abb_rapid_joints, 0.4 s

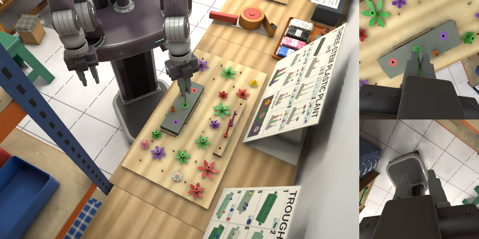R joints 14 -15 12 144 1 31 -4, 270 -239 134, 14 -3 -99, -19 -98 0, 32. L joints -24 12 17 104 -11 33 33, 450 38 131, 26 0 -96, 0 -100 0, 8. Torso joints 646. Camera 937 -208 873, -46 21 -87, 43 90 -1
T_ROB_R: MoveAbsJ [13.8,-15.0,11.8,143.8,0.6,31.1,-3.5], vmax, fine, tool0;
T_ROB_R: g_MoveTo 31.5;
T_ROB_L: MoveAbsJ [-24.5,12.4,16.8,103.9,-11.2,33.5,33.2], vmax, fine, tool0;
T_ROB_L: g_MoveTo 8.5;
Set_torso [646.1];

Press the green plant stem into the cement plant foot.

T_ROB_R: MoveAbsJ [13.8,-14.8,11.8,143.6,0.6,31.1,-3.5], vmax, fine, tool0;
T_ROB_L: MoveAbsJ [-24.4,13.8,18.3,104.0,-12.2,30.5,34.2], vmax, fine, tool0;
T_ROB_L: g_MoveTo 0.0;
